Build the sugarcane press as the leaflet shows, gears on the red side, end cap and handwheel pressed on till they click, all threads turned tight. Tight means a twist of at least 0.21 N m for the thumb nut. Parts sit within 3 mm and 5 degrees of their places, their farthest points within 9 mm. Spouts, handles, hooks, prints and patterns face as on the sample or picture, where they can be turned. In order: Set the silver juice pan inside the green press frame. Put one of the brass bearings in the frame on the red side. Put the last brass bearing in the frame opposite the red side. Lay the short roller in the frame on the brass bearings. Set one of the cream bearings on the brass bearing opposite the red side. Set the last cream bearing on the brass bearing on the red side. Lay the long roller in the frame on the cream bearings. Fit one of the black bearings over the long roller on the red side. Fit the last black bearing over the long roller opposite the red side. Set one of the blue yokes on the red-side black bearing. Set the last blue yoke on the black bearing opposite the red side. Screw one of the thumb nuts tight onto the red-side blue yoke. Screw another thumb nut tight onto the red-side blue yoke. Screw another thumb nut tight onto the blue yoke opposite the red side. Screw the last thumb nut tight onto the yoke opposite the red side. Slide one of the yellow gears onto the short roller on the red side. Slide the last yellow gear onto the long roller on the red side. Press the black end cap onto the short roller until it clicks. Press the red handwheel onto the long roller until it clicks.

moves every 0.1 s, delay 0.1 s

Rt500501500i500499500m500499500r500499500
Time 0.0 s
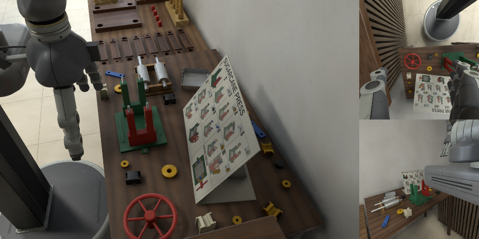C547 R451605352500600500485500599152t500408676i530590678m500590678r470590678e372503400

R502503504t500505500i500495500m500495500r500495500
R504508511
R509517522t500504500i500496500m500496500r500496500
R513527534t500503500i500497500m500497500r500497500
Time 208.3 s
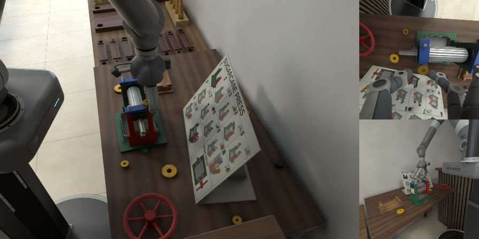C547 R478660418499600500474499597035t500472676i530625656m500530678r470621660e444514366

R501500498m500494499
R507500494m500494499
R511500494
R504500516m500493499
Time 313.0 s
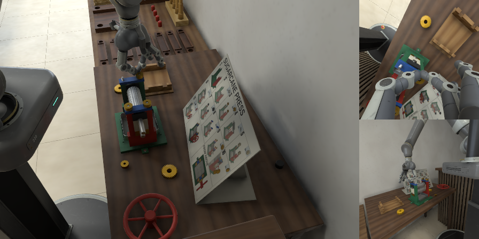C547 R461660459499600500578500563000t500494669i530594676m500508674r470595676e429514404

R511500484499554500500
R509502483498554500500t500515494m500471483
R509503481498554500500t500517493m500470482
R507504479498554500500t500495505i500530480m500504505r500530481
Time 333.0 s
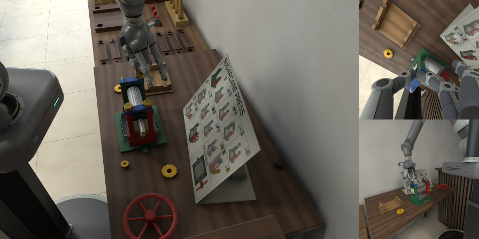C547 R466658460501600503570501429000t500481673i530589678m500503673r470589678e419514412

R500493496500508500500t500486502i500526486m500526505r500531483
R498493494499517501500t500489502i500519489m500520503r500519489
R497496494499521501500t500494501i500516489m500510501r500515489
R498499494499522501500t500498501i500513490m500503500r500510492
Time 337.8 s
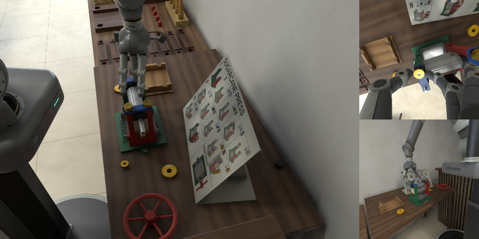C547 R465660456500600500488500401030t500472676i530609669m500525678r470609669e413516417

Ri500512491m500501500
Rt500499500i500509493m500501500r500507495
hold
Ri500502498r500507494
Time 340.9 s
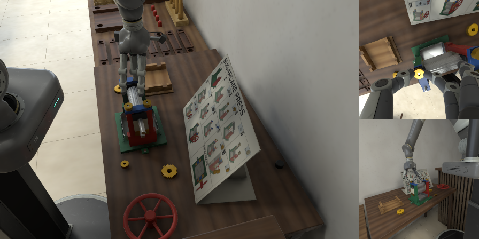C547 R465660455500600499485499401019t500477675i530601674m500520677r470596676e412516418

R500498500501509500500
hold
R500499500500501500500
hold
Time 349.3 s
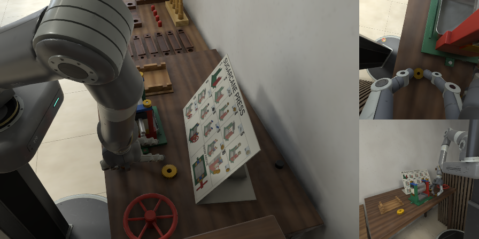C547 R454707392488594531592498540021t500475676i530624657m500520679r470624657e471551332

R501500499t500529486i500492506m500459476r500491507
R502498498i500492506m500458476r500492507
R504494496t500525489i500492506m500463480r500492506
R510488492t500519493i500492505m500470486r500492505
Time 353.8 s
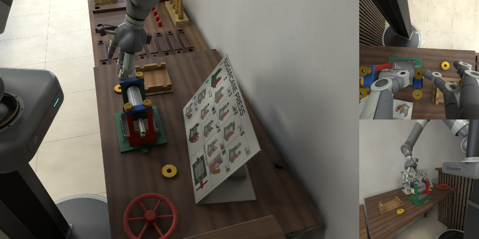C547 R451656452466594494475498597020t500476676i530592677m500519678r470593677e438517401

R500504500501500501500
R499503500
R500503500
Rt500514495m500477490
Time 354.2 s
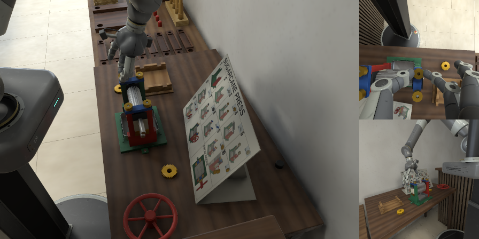C547 R451659452465594495475496597020t500476676i530594676m500519678r470594676e440519401

R500500500t500513495m500479491
Rt500514495
Rt500513495
Rt500511496m500482493
R500501500t500505499m500492498
Rt500499500m500501500
Rt500498500m500502500
R500502500500500499500t500497500m500503500
R499502499501500492500t500496500m500504500
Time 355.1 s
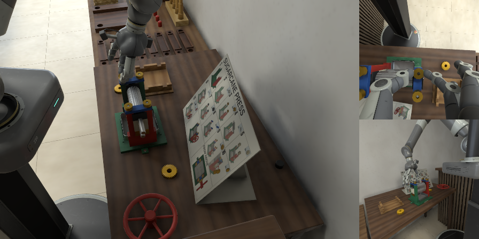C547 R451659452466594495475496597024t500474676i530594676m500521678r470594676e440519401

R497501498502500483500i500502499m500504500r500502499
R495499498503500478500t500499500i500507497m500504500r500507497
R495499499504499477500i500516491r500518490
R493500502503499484500i500517491r500520489
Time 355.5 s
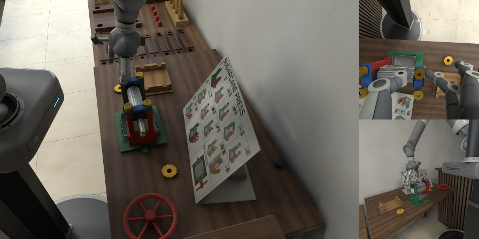C547 R450660452486599497475499597031t500471676i530596675m500525678r470596675e430513401

R488500506i500516490r500519487
R485500509i500513491r500513491
R482500511i500511491r500508493
R491500492t500503499
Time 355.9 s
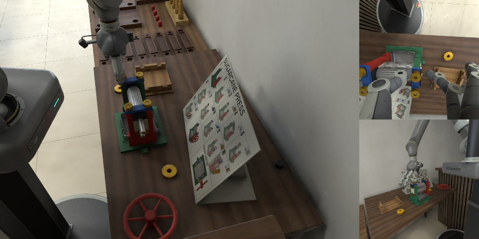C547 R447660453500600500474500597034t500469677i530614666m500527678r470617663e421510402

R507500468t500504499i500504497
R514500473i500502499
R512499497t500501500i500501499r500503498
R514500512m500497499r500503498
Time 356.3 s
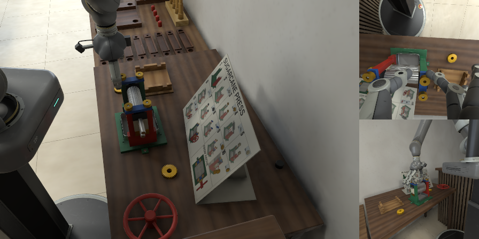C547 R447660446500600500474500596035t500471676i530624658m500529679r470618663e420508398

R521501511m500496499r500504497e507505509
R523500500i500505496m500495499r500504496
R519499493i500505496
R507500511m500493498r500503497
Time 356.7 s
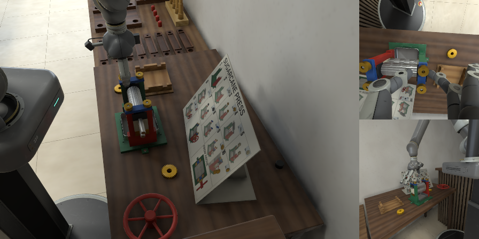C547 R454660449500600500473500596036t500472676i530619662m500531679r470621660e423510400

R495501536i500503497m500492498
R489501528i500501499m500497499
R488500500i500501499m500501500r500501499
R484499485
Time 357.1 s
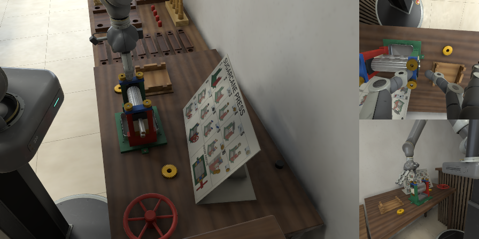C547 R454660458500600499474501596030t500471676i530624657m500524677r470624658e425513405

R476499487m500502501
R474500500t500502499
R478500508
R493500491t500505499
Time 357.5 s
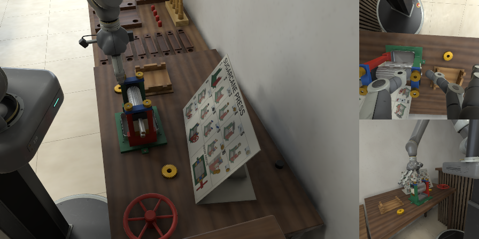C547 R446660454500600500474500597035t500468677i530624657m500526678r470624657e421510403

R509500466t500506499
R514500472t500503500
R512499498t500501500
R515500512t500499500m500497499
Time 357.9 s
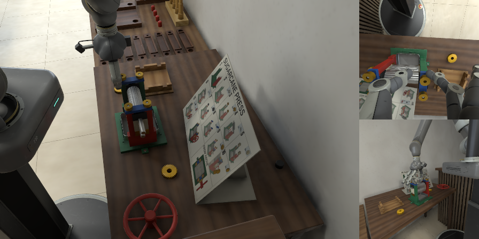C547 R447660446500600500474500596034t500472676i530624657m500529679r470624657e420508398

R522501511m500496499
R522500500m500495498
R518499493m500494498
R507500511m500492498
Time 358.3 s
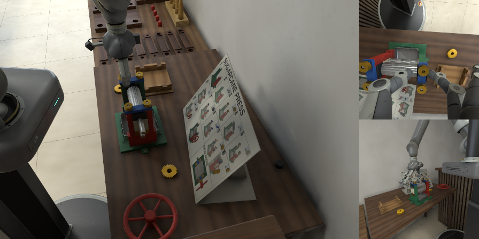C547 R454660449499600500473500596036t500472676i530624657m500531679r470624657e424510400

R496500535m500492498
R490500528m500497500
R488500501m500501501
R484499485m500502501
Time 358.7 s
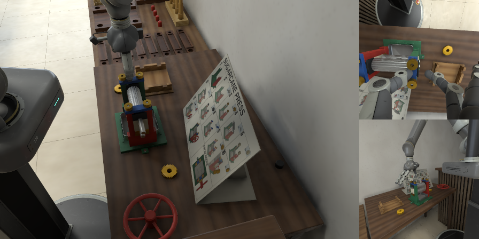C547 R454660458500600499474501596030t500471676i530624657m500524677r470624657e425513405

R476500486m500502500
R474500500
R478500508t500503499m500501500
R493500491t500505499
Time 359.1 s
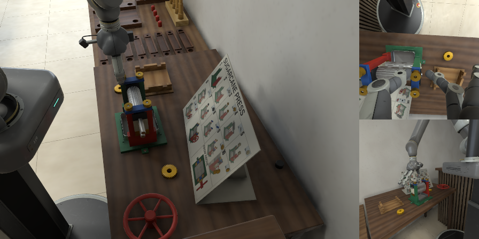C547 R448660453500600500474500597034t500468676i530624657m500526678r470624657e421510402

R508500467t500506498
R514499472t500503499
R512499497t500501500
R507500510t500499500
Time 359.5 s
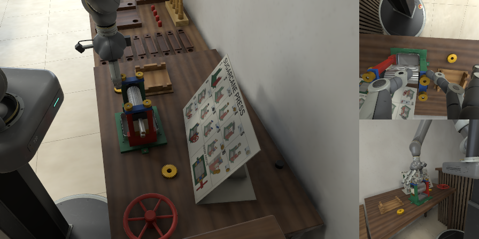C547 R447660446500600500474500596034t500472675i530625657m500529679r470624657e420508398

R505501507t500499501m500496499
Rm500496499
R501499498
Rm500495499
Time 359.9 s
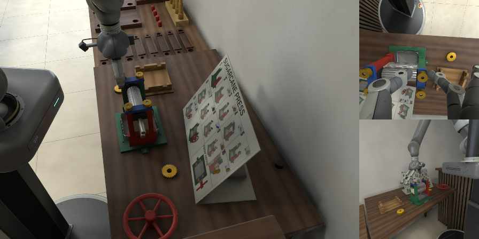C547 R448660449500600500473500596034t500472676i530625657m500529679r470624657e422509399

R508500501m500494499e500501503
R517500503m500493499
R520500499m500492498
R519500494m500491498
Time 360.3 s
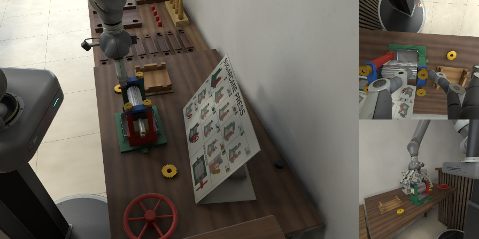C547 R451660449500600500473500596037t500471676i530625657m500531679r470624657e422510400

R508500510m500490497
R495500535
R489500528m500498499
R489501501m500504501
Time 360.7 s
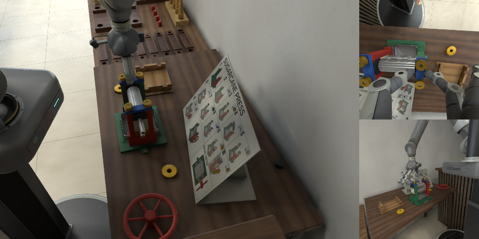C547 R455660455499600500474500597028t500471676i530625657m500522677r470624657e425512404

R484499485
R476500486t500502499m500504501
R474500499
R478500508
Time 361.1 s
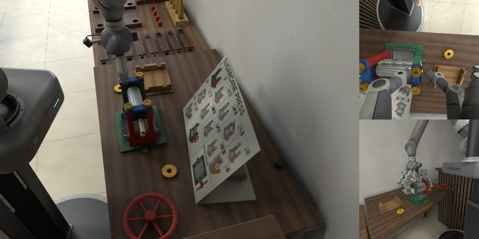C547 R451660454500600500474500596033t500469677i530625657m500525677r470624657e422511403

R493500491t500505498
R508500467t500506498
R514500472t500503499
R513499497t500500501
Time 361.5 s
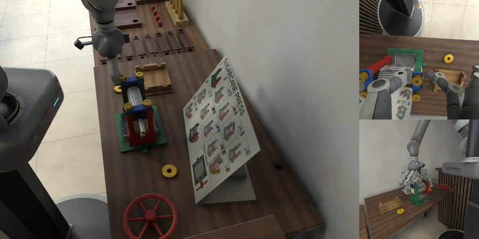C547 R445660451500600499474501596032t500471676i530625657m500526678r470625657e420509400

R515500511t500499501
R522501511m500496500
R522500500m500495499
R518499493m500494499
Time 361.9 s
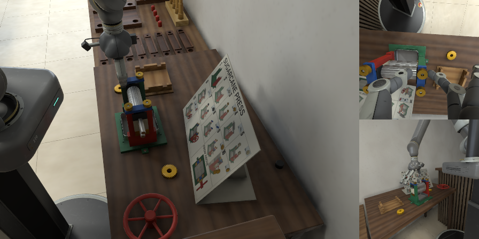C547 R452660450500600500473500596036t500471676i530625657m500531679r470625657e423510400

R507500511m500492498
R495500536m500492498
R489500528m500498500
R488500500m500502501
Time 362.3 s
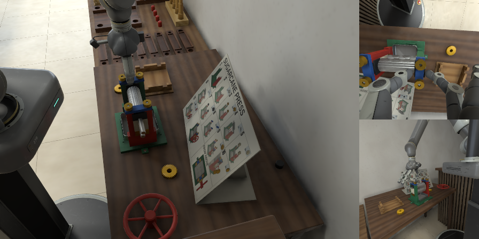C547 R455660455499600500474500597030t500471676i530625657m500524677r470625657e426512403

R484499484
R476500487m500502500
R475500500t500502499
R478500508t500504499e488498505
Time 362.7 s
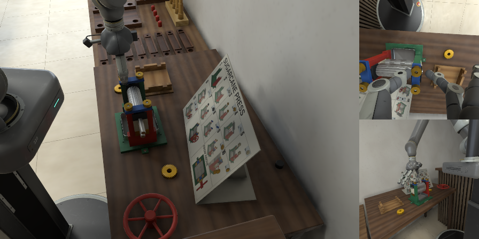C547 R449660453500600500474500596034t500468677i530625657m500526678r470625657e422511402

R493500491
R508500467t500507498
R514500472t500503499
R513499497t500501500
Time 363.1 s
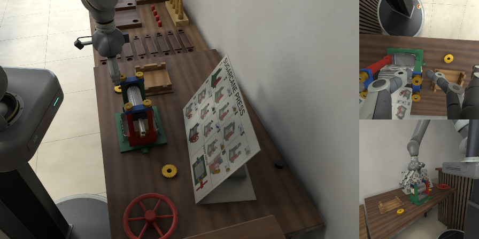C547 R445660449500600499474501596032t500471676i530625657m500527678r470625657e419509400

R515500511t500499501
R521501510m500496499
R522500499m500495499
R519499493m500494499
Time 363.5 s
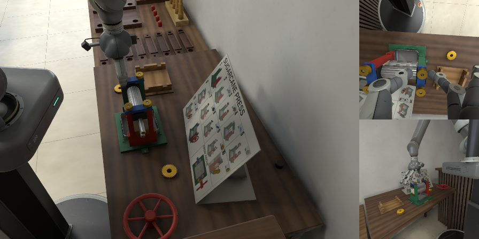C547 R452660450499600500473500596035t500472676i530625657m500530679r470625657e423510400

R507500511m500492499
R496500536m500491498
R490500528m500497500
R488500500m500501500
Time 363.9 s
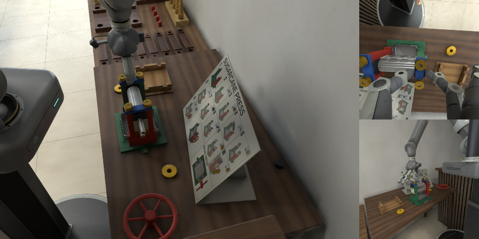C547 R455660455499600500474500596030t500471676i530625657m500525678r470625657e425512404

R484499484m500503500
R476500486t500501499
R474500500
R478500509
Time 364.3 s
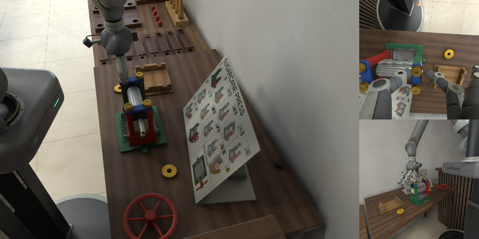C547 R449660453500600500474500596034t500469677i530625657m500526678r470625657e422511403

R493500491t500505498
R508500466t500506498
R514500472t500503499
R512499497t500500501
